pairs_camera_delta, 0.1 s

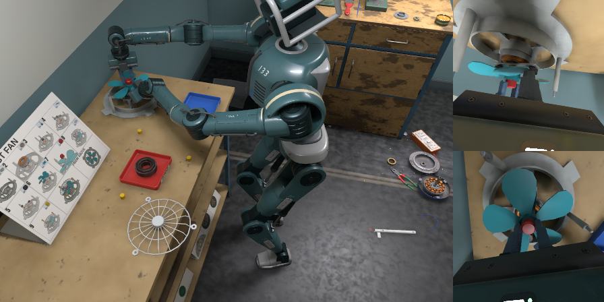R -420 -305 1553, 1 65 76, 98 -18 13, 27. L -391 -237 1527, -60 2 80, -64 59 -50, 0. Base. Camera 1065, -2 -66 -75

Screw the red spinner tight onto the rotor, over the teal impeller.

R: position x=-1 y=+3 z=+3 rotation rx=-0.3 ry=+0.1 rz=-0.2 grip=-27 | L: position x=+0 y=+6 z=+7 rotation rx=-0.6 ry=+0.5 rz=-0.5 | base forward=+0 left=+0 turn_left=+0.0
